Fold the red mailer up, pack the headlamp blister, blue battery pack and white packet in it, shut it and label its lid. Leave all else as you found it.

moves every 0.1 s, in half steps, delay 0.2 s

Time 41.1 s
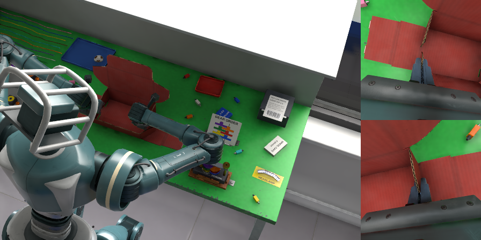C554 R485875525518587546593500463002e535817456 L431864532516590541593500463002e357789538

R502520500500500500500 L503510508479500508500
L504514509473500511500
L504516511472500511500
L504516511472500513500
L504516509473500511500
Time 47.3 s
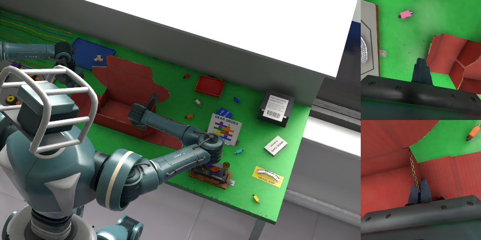C554 R485875525519586547593500463002e535817456 L405859551499600500593501464000e334791532

L460566517493500485500
L487558506493500485500
L504548501495500485500
L517526495496500491500
L521506492497500494500
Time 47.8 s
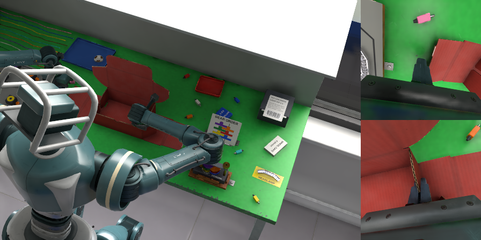C554 R485875525519586547593500463002e535817456 L394873556512599495593487465000e323799527

L517482495500500500500e509486505
L512464498
L516456497
L521458492498500498500
L528462489497500492500
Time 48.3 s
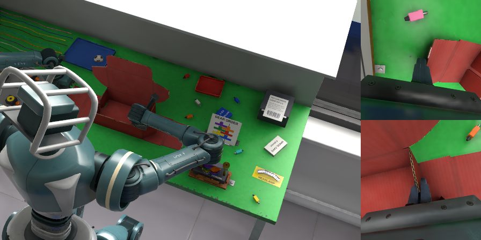C554 R485875525519586547593500463002e535818456 L398873555516599494592483465000e324799527

L536466487496500487500
L544470484493500481500
L552476483492500479500
L555492480493500483500
L552512483494500489500
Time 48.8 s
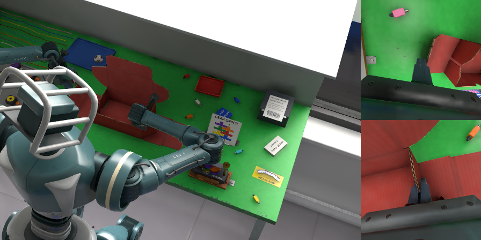C554 R485875525519586547593500463002e535818456 L405863552523597492591476465000e324797527

L527538491498500498500
L498560502501500508500e516508509
L485570507504500513500
L487564506505502515500
L494528503506500511500
